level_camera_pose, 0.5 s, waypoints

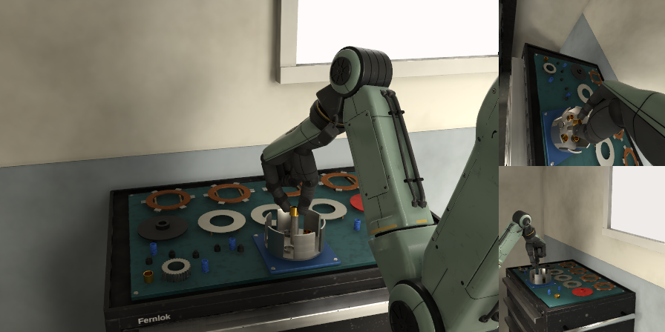R 77 369 749, 13 99 6, -83 8 54, 2, tips 20 41 149, 22 71 150, 8 53 81, -13 50 72. Base. Camera 476, 0 37 93, 100 0 0
R519592437513599506417508554002t500500500i500500500m500500500r500500500 B500500500

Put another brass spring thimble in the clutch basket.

R518595437514599503417510554000t501506499i501494498r500499501
